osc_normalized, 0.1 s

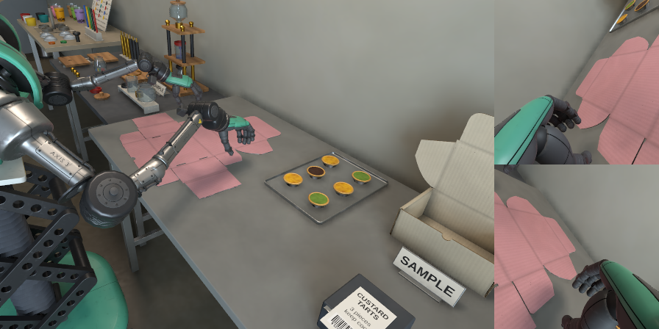R 626 -206 81, 27 -3 -96, 88 41 24, 45, tips 15 17 124, 21 77 125, 4 77 126, -12 78 122, -28 80 109. L 650 167 81, 29 2 -96, -87 43 -25, 44, tips 15 -17 124, 21 -76 125, 4 -77 125, -12 -78 122, -28 -80 109. Base. Camera 118 -959 594, 50 68 -54, 82 -56 5

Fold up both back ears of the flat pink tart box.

[0.069, 0.022, -0.078, -0.002, -0.015, 0.020, 0.04, 0.000, 0.000, 0.000, 0.000, 0.000, 0.000, 0.000, 0.000, 0.000, 0.000, 0.000, 0.000, 0.000, 0.000, 0.000, 0.029, 0.021, -0.073, 0.004, -0.020, -0.023, 0.05, 0.000, 0.000, 0.000, 0.000, 0.000, 0.000, 0.000, 0.000, 0.000, 0.000, 0.000, 0.000, 0.000, 0.000, 0.000, 0.000, 0.000, 0.000]
